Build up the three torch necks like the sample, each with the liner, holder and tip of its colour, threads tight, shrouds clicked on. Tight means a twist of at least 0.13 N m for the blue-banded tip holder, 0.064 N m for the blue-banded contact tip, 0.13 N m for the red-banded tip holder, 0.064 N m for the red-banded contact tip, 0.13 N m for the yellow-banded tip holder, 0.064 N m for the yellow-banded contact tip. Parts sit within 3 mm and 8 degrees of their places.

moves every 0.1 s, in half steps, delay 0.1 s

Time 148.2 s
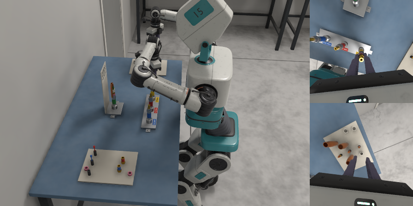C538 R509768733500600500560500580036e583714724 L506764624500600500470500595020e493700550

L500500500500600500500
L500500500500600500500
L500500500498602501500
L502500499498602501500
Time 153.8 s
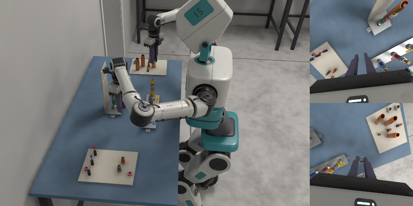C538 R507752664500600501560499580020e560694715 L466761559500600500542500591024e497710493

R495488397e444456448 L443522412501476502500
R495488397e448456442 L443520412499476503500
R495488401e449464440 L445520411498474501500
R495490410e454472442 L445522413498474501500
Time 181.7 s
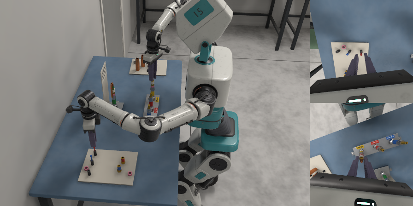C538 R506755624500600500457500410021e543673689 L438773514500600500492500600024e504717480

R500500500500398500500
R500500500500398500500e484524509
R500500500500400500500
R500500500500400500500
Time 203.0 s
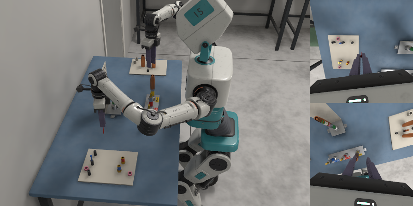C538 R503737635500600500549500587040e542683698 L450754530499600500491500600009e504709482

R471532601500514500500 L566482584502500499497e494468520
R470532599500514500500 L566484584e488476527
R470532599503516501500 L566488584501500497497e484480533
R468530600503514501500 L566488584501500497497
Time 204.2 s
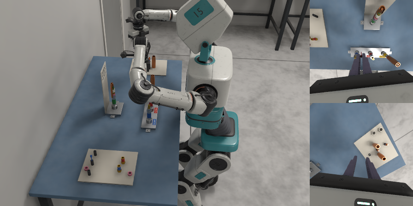C538 R483757701501600499575500566035e555702716 L494745586500600499491501600009e495692513

R469530597503514501500 L543504555502500499497
R469530591503516501500 L527508536502500499497
R475524571503514501500 L515510518502500499497
R482518548503512503500 L505508506502502499497
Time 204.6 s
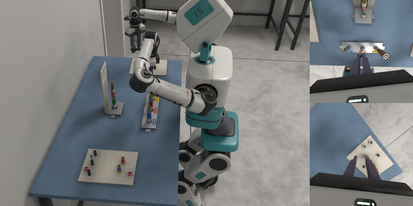C538 R477764723501600499582500557035e550705714 L503745599500600500491500600009e495689525

R489514525503510503500 L500506500502502499497
R494510507501506502500 L499502498500500500497
R498506501 L500502500500500500497
hold
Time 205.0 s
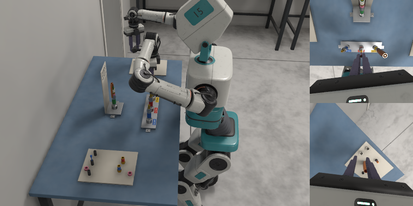C538 R474768729500600500586500550035e547707713 L504746599500600500492500600009e494689525

L500500500
L500498500500500500497
L500500500500500500497
L500500500
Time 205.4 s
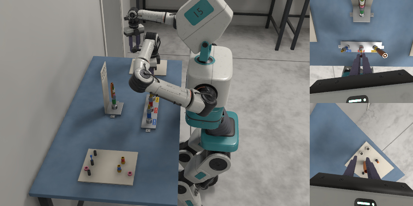C538 R474768729500600500586500550035e548707713 L504746599500600500492500600009e494689525

L500504500500500500497
L500508500499500498497
L500510500501500497497
L500508500501500497497
L499506498500500500497
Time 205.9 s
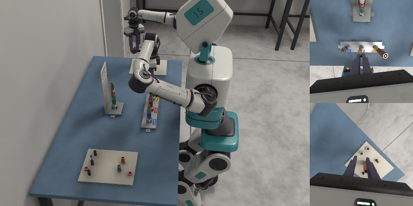C538 R474768729500600500586500550035e548707713 L504748599501600500492500600009e494690525

hold
hold
hold
L500522500500500500497
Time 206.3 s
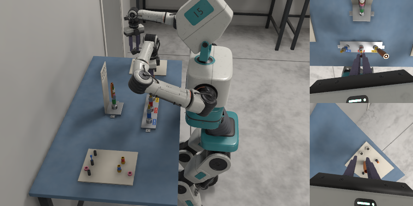C538 R474768729500600500586500550035e548707713 L504749599501600500492500600009e494691525

L500544500500500500497
L500554500
L500550500500500500497
L500534500
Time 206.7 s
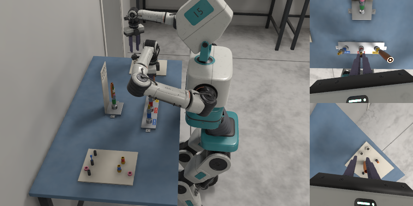C538 R474768729500600500586500550035e548707713 L504758599501600500492500600009e492695525

L500518500500500500512e500502500
L500508500
hold
L500502500
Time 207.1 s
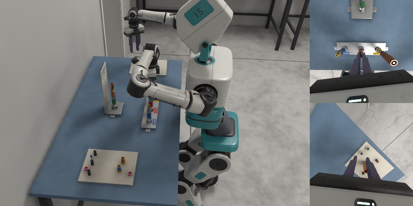C538 R474768729500600500586500550035e547707713 L504762599501600500492500600009e492696525

hold
hold
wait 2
L498480496
L496460486500498500515
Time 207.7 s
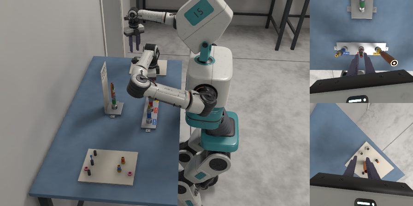C538 R474768729500600500586500550035e547707713 L504762599501600500492500600021e492696525

L494458461
L487468433
L483490413
L480508402500498500500e519516401
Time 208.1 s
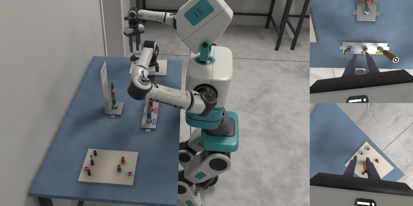C538 R474768729500600500586500550035e547707713 L502754591501600501491500600036e493694516

L479520400
L479524400
L481526399
L481526399498498501500
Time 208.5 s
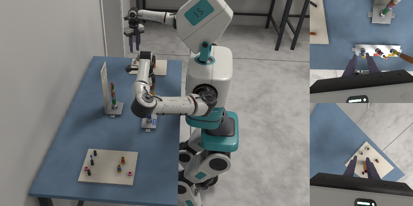C538 R474768729500600500586500550035e547707713 L498757569501600501490499599036e499700494

L480526402e554530416
L479526400
L479526400
L479526400497498499500
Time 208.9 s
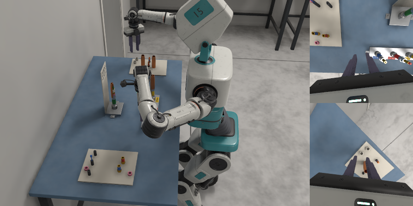C538 R474768729500600500586500550035e547707713 L494763546501600501489499599036e511708474

L480526402
L482526401498498501500
L479524400
L479526400
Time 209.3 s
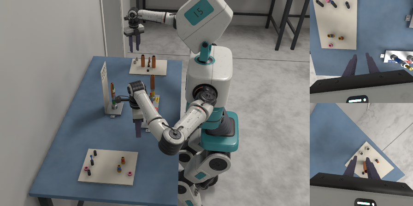C538 R474768729500600500586500550035e548707713 L489769524501600501488499599036e527716461

L479526400
L480526402496498502500
L481526403
L481526410
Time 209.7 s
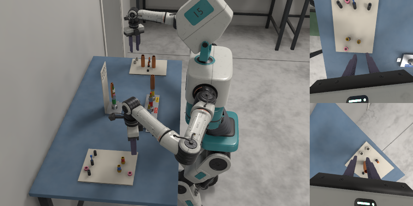C538 R474768729500600500586500550035e548707713 L485775502501600501487499599036e542721454

L486522430
L489516452498498501500
L494512476
L497510493
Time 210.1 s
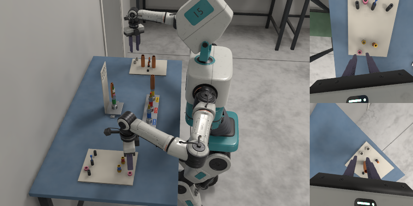C538 R474768729500600500586500550035e548707713 L482780486501600500486500599036e548722453

hold
L500502500
hold
hold
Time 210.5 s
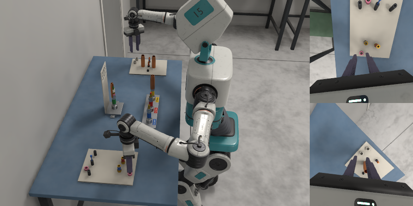C538 R474768729500600500586500550035e548707713 L482781485500600500486500599036e549722453

L501520502
L501542502
L502548499
L502542499
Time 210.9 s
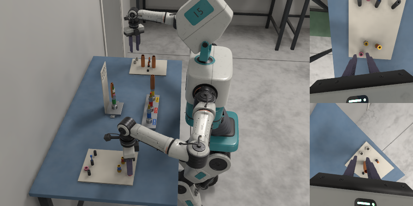C538 R474768729500600500586500550035e548707713 L482787485500600500486500599036e549723452

L500526500
L500512500
L498504501
hold
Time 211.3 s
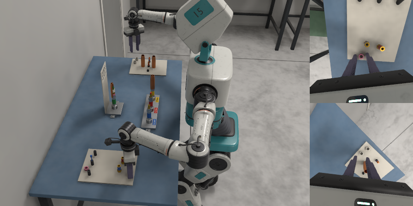C538 R474768729500600500586500550035e548707713 L482792485500600500486500599036e549723452

L500500500
L500500500500500500477
hold
L500502500
hold
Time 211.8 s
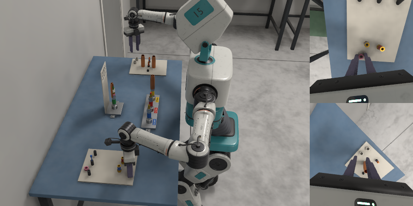C538 R474768729500600500586500550035e548707713 L482792485500600500486500599020e549723452

hold
hold
L502480504
L504456514500500500490
L508440538
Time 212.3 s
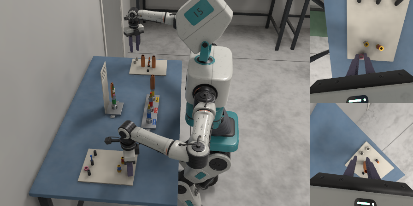C538 R474768729500600500586500550035e548707713 L482789486500600500486500599020e549723452

L512436565
L515442583
L517454591502500499500
Re502500499 L519462597e446480518
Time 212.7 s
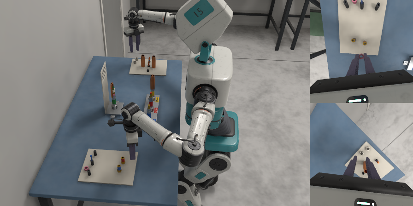C538 R474768729500600500586500550035e548707713 L485776501499600499486501599020e544722454

L521468600
L519470601
L520476603
L520478603
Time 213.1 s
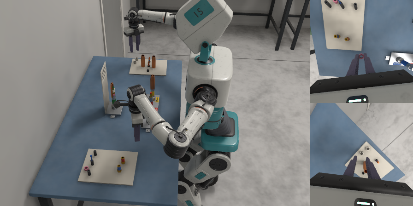C538 R474768729500600500586500550035e548707713 L489769523500600499486501599020e530717459

L522476602e430464554
L522476602
L520478603
L518478604
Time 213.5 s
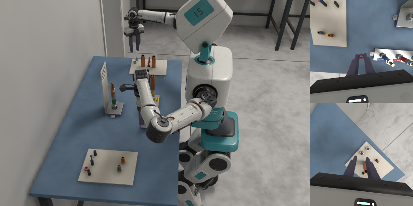C538 R474768729500600500586500550035e547707713 L494764546500600499486501599020e513709472

L520478603
L520476603e453460589
L519476601
L520478603
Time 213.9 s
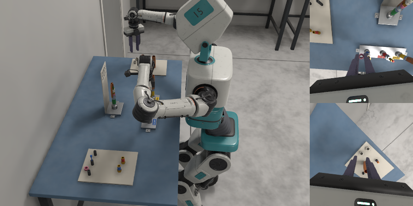C538 R474768729500600500586500550035e548707713 L498759568500600499486501599020e500701492

L520480603
L520484598
L519488590e491478587
L513496569e498484564
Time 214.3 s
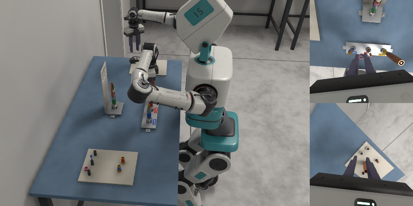C538 R474768729500600500586500550035e548707713 L502755591500600499486501599020e493695514

L509504544
L503508521
L501508506
hold
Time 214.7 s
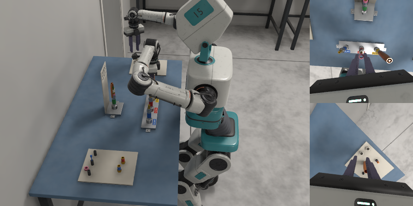C538 R474768729500600500586500550035e547707713 L504755599500600500486500599020e493693525

L500502500
hold
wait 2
L500514500
L500526500
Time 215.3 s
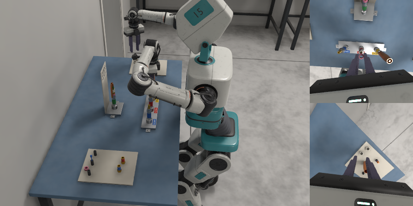C538 R474768729500600500586500550035e547707713 L504756599500600500486500599020e493693525

L499526498
L500518500
L500512500
L500510500
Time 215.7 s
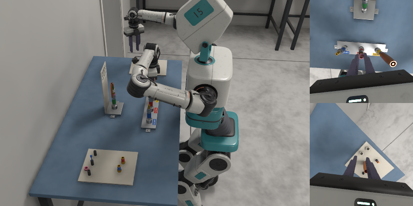C538 R474768729500600500586500550035e547707713 L504761599500600500486500599020e492696525

hold
hold
hold
L500514500
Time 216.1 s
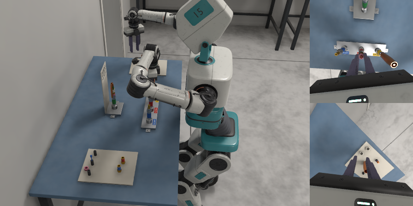C538 R474768729500600500586500550035e547707713 L504762599500600500486500599020e491697525

L500526500
L500524500
L500514500500500500515
L500506500500500500513
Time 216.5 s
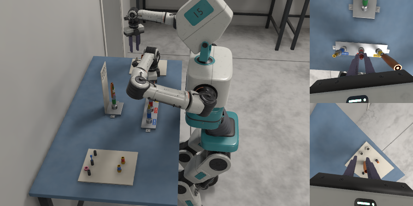C538 R474768729500600500586500550035e547707713 L504767599500600500486500599020e491699525

L500502500
hold
hold
L500500500
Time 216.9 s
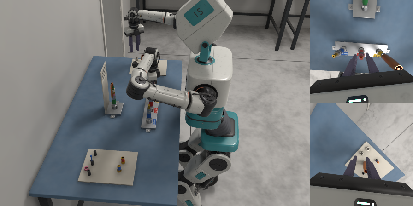C538 R474768729500600500586500550035e547707713 L504767599500600500486500599033e491699525

hold
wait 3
L500480500500488500500
L499456498500478500500
L498438495500470500500
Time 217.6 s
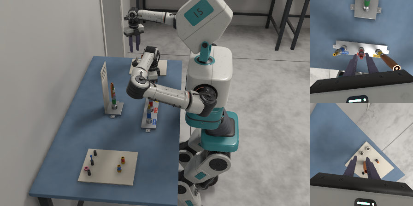C538 R474768729500600500586500550035e547707713 L504764599500600500480500598033e491698525

L495434485500464500503
L486454460500462500500e516470458
L479478433500464500500e515484432
L473502416500464500500
